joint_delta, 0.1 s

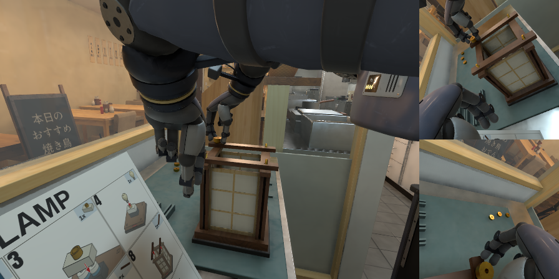R joints 106 14 -113 109 77 -97 143, 485 -70 238, 0 0 -100, 64 -77 0, 29, tips 15 25 125, 24 70 125, 6 69 125, -10 40 65, -22 40 58. L joints 72 55 -69 90 111 -76 -59, 522 230 244, 0 0 -100, 0 100 0, 20, tips 15 -29 124, 24 -65 125, 6 -64 125, -10 -40 66, -21 -39 60. Torso joints 765. Base. Camera 482 520 380, 4 -97 -24, -100 -5 2

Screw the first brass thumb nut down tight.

R528568470593381625310501t500500500i500500500m500499500r500500501l501500501 L500500500500500500500501t500500500i500500500m500500500r500500499l501500499 B500500500
